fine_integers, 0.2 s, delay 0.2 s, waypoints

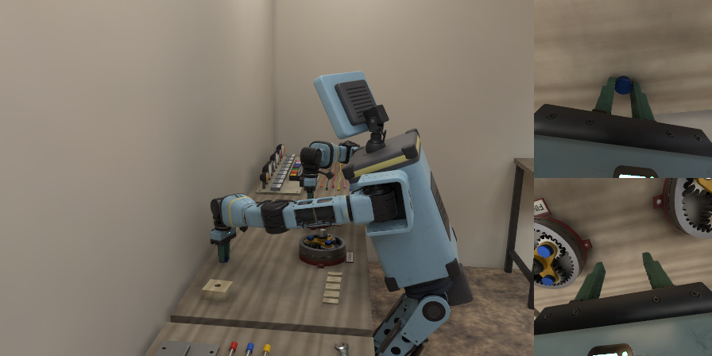R 374 -233 150, 0 0 -100, -14 99 0, 60. L 638 101 14, 0 0 -100, 21 98 0, 25. Base. Camera -66 1849 831, 28 -92 -26, -96 -29 -1
37363,-23250,15012,2164,-31316,-17,5979,63771,10104,1360,-3369,-31223,28,2476,0,0,0

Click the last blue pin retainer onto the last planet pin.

37393,-23262,15056,2150,-31342,52,5978,61185,8284,5360,-3375,-31223,94,0,-62,29,1
